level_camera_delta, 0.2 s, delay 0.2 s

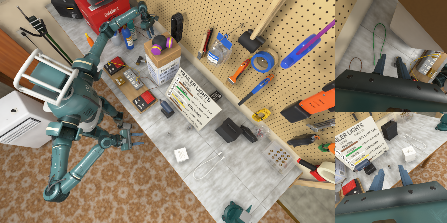R -155 978 158, 81 56 16, 18 3 -98, 40. L -124 1015 974, 21 96 -20, -50 -7 -86, 30. Base. Camera 1274, 0 95 32, 100 0 0

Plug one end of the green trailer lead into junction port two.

R501500500 L469606548523488538500 B500500500
